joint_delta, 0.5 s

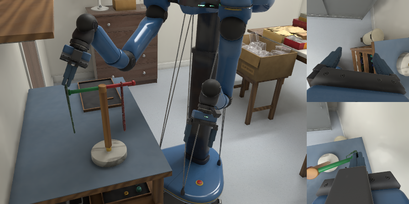R joints -12 60 80 0 -100 -45, 772 -66 362, 63 13 -76, 67 -58 46, 5. L joints 13 -5 137 0 -102 -150, 450 297 85, 49 10 -87, 61 -75 25, 94. Torso joints 617. Base. Camera 1244 710 777, -67 -55 -50, -63 78 0

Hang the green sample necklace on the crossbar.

R471465578482456516496 B500500500
